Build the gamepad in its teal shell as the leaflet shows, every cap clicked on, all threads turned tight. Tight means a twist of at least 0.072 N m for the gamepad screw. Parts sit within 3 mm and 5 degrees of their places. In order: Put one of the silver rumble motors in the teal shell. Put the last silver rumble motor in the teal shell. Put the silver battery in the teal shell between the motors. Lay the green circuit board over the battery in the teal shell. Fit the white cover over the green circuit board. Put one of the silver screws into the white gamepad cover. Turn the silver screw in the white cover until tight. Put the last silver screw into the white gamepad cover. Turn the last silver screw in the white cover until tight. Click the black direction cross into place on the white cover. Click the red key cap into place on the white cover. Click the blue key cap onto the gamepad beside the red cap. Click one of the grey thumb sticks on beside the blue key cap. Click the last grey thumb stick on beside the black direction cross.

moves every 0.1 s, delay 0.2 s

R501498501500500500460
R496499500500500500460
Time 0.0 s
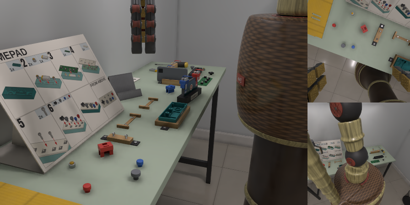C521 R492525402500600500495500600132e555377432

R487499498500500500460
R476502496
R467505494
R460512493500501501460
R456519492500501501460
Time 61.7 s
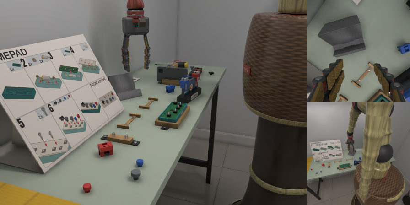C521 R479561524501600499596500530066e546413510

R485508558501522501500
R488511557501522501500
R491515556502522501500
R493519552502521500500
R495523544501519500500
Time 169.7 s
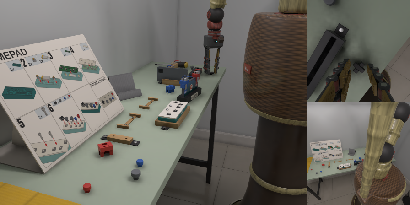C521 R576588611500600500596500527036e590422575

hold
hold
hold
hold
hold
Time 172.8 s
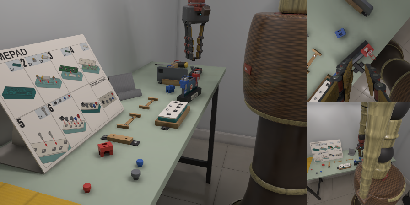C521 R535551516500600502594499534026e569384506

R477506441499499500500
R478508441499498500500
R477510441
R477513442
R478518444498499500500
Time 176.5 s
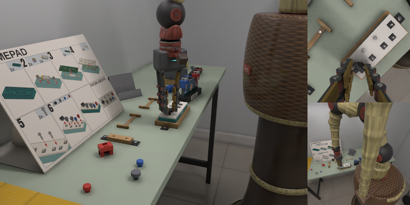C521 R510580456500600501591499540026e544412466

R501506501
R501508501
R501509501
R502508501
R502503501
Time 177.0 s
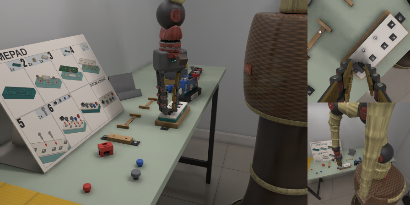C521 R510580456500600501591499540026e543413465

R502499501
R502496501
R502494501
hold
hold
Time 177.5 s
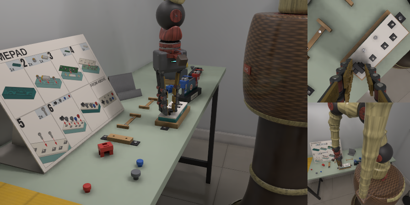C521 R510580456500600501591499540026e544412466

hold
hold
R500499501
R500500501
R501501501
R501501501
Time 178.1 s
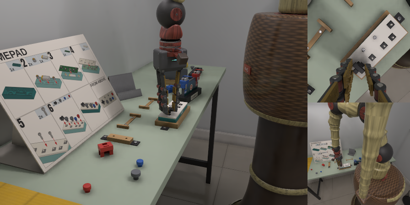C521 R510579456500600501591499540026e544412466

hold
hold
hold
hold
R501499501499500500510
R501499501499500500506
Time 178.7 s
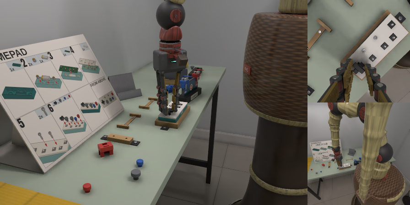C521 R510580456500600501591499540026e544412466

hold
hold
hold
hold
R501498501
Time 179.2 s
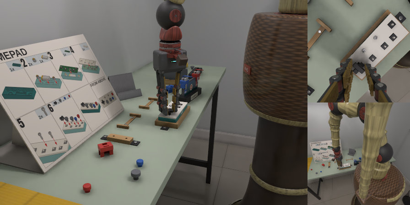C521 R510580456500600500591500540032e544412466

R501494501
R501491501
R501490501
R501493501
R501495501
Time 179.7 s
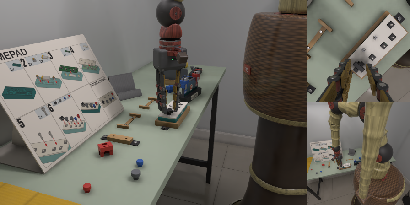C521 R510578456500600500591500540032e545410466

hold
hold
R501499501500500500468
hold
hold
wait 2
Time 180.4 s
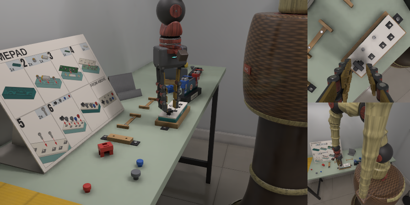C521 R510577456500600500591500540032e545410466

hold
hold
hold
hold
hold
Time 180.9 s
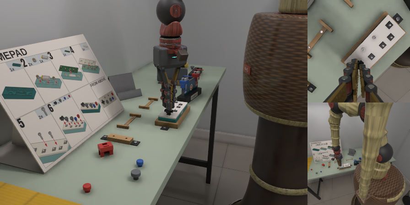C521 R510577456500600500591500540000e545410466

hold
R501502501
R501505501
R501508501
R500509501
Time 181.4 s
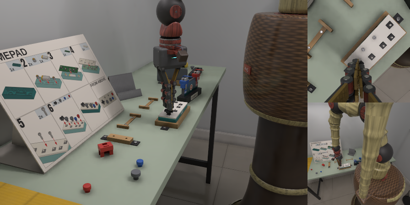C521 R510579456500600500591499540000e544411466

R501510501
R501513501
R501514501
R501514501
R501515501
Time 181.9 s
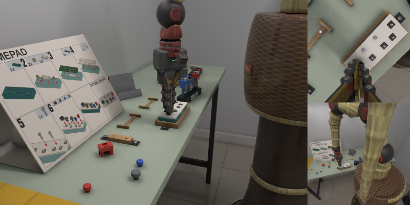C521 R510579456500600500591500540000e543413466

R501514501
R501509501
R501503501
R501498501
R501493501500500501500
R502491501
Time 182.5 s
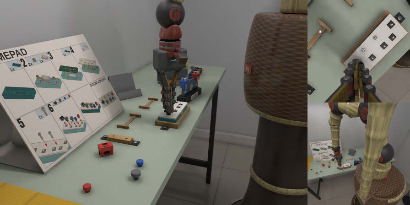C521 R510579456501600501591499540000e544412466

R504492502500500501534
hold
hold
hold
hold
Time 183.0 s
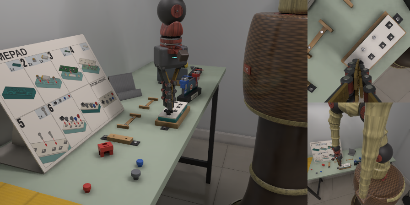C521 R510577456500600501591500540001e545410466

hold
hold
R501498501
hold
R501502501
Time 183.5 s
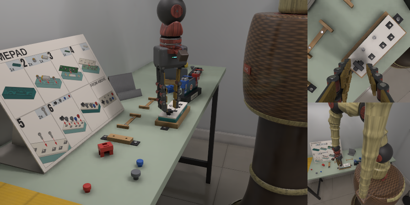C521 R510577456500600501591500540034e545410466

R501505501
R501506501
R500504501
R501502501
R501500501
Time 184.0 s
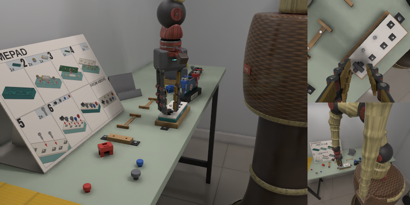C521 R510580456500600501591500540034e544412466

hold
R501499501500500500466
hold
hold
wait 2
R501498501
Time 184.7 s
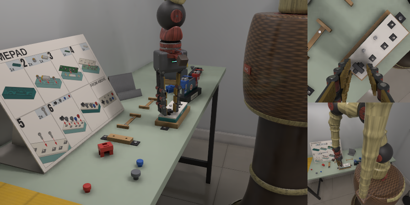C521 R510580456500600501591500540032e544412466

hold
hold
hold
R501497501
R501496501
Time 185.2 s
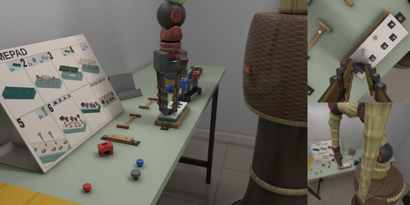C521 R510580456500600501591500540026e544412466

R501496501
R501497501
hold
hold
R501499501
R501501501500500500510
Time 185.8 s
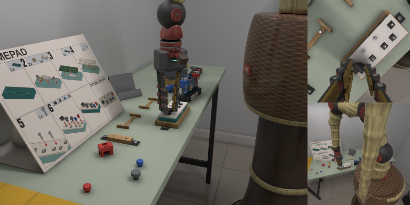C521 R510580456500600500591500540026e544412466

R501501501500500500506
hold
hold
hold
hold
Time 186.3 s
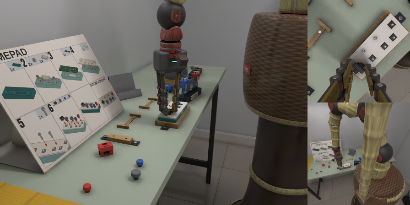C521 R510580456500600501591500540030e544412466

R501497501
R501489501
R499480498500498500500
R492479486500492500500
R486485472500485500495
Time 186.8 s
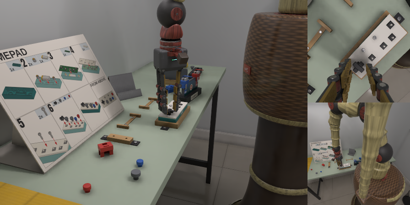C521 R510577455500600501591500541032e546409466

R479493460500479500500
R473497452500476500500
R472498449500475499500
R472498448499474500500
R473498448498474500500
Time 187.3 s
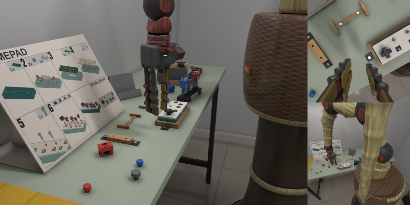C521 R498573434500600502570499572028e545412454

R473498449498474500500
R472498448499474501500
R472498448499473501500
R472498448499473501500
R472498448499474500500
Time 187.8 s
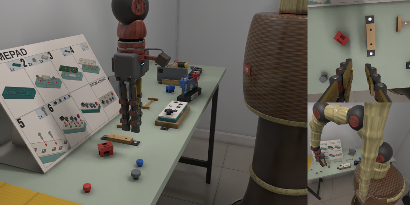C521 R482573406500600501528499596027e541424441

R472499448499474500500
R472501450499475501500
R475504454498477501500
R479507460498479501500
R485510471499483501500
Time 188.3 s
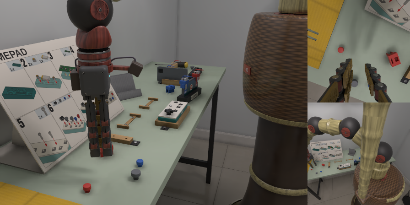C521 R466574379500600501482499598027e537444429

R490512481499488501500
R495510492499493501500
R499507499
R502504502
R502502502
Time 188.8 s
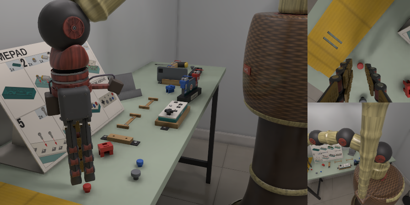C521 R461580369500600501462499593027e536459425

R502500501
R501499501
hold
hold
hold
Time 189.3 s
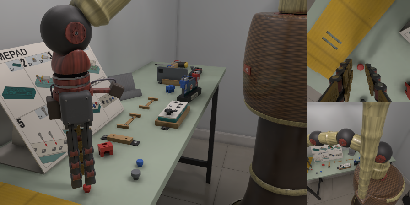C521 R461582369500600500463500593027e536460425

hold
R502497502
hold
R502497502
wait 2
R505504505
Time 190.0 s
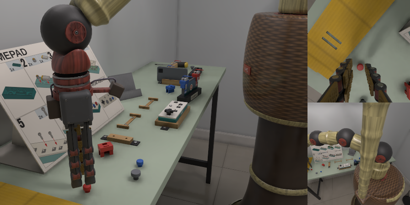C521 R461581369499600500463500593027e536460425

R507510508
R506513507
R503509503
R502506502
R501503501
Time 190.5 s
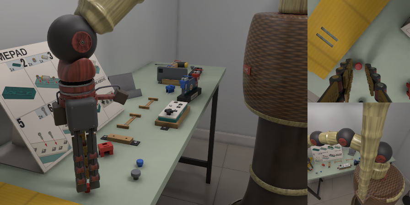C521 R463587371500600500463500593027e536462425

R501500501
hold
R502498502500500500473
hold
hold
R501498501
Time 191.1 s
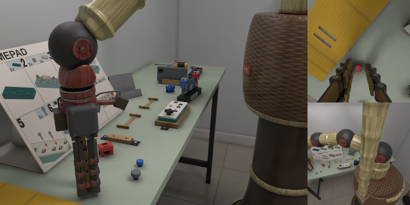C521 R463588371500600500463500593027e536463425

hold
hold
hold
hold
hold
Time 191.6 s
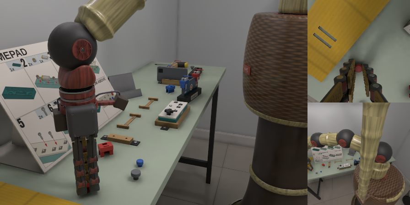C521 R462588371500600500463499593015e536464425

hold
R502488501
R502478503
R506469512
R512470524
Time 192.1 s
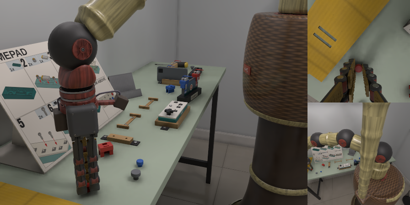C521 R463586371499600500463500593015e536459425

R518473538
R523479549
R526485555
R526489556500499499500
R527492557
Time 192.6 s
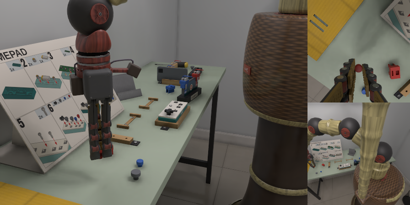C521 R471574388499600500463500593015e539433435

R527495557
R527497557
R527498557
R527498557
R527498557501499500500
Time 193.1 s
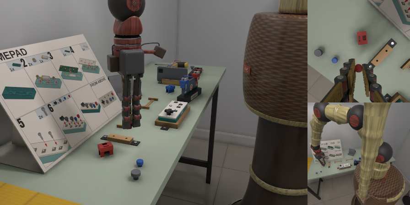C521 R485571418499600499462501592015e542417449

R527498557
R527498557
R527499557
R527499557
R526499556
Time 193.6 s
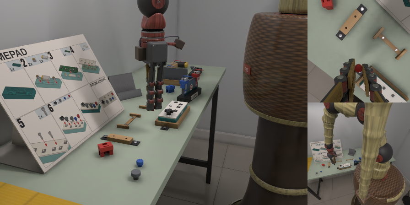C521 R500571447499600499461500592015e546408465

R526498555501499499500
R524499551
R521501545
R516505535501500500500
R512508525
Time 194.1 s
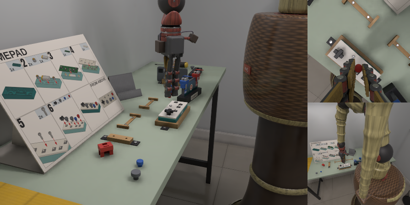C521 R513571475500600499460501592015e548403482

R506509513
R502507505
R500505501
R501503500
hold
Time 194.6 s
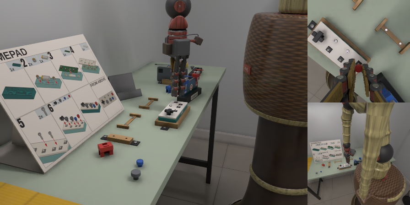C521 R517576484500600500460500592015e546406486

hold
hold
hold
hold
R500500500
hold
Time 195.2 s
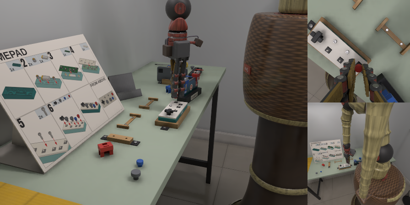C521 R518577484500600500460500592015e546407486

hold
hold
hold
R502501502
R503504502
R503505502
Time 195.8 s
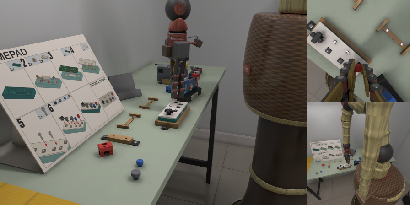C521 R517577484500600500460500592015e546407485

R501503501
R500502501
R500502501
R501501501
hold
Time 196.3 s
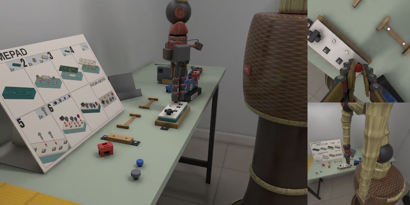C521 R518580484500600500460500592015e544410486

hold
hold
R501502501
R501506501
R501508501
R501510501
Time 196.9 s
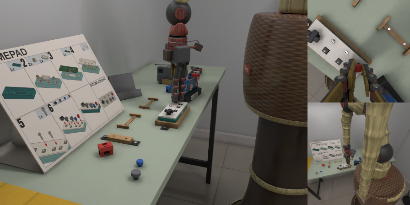C521 R518581484500600500460500592015e544410486

hold
hold
R501506501
R501502501
R502499501
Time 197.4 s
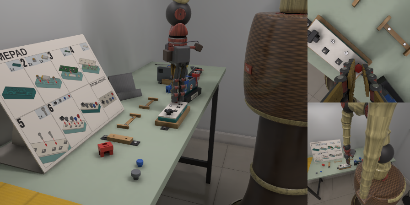C521 R518581484500600500460500592014e543411486

R502497501
R502496501
hold
hold
hold
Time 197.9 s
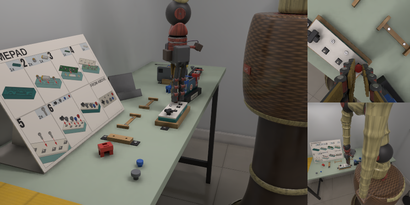C521 R518580484500600500460500592014e544410486

hold
R500500501
R500501501500500500510
R501500501500500500508
hold
hold
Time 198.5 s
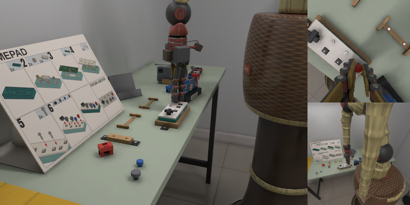C521 R518581484500600500460500592014e544410486

hold
hold
R501497501
R501488500
R500480497500498500500
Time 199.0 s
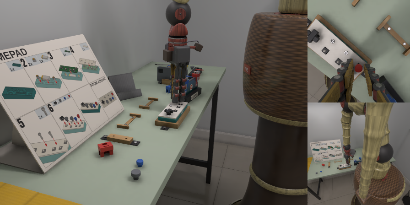C521 R518581484500600500460500592023e544410486

R495479482499494501500
R491485465499489500505
R485492449500484500500
R482497441500481500500
R482499437500481500500
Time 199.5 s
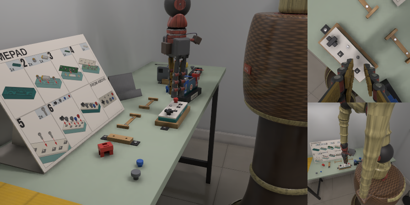C521 R514573471499600500447500585023e547405477

R483499437499481500500
R483498438499481500500
R482498439499481500500
R482498438499480500500
R482499437498480500500
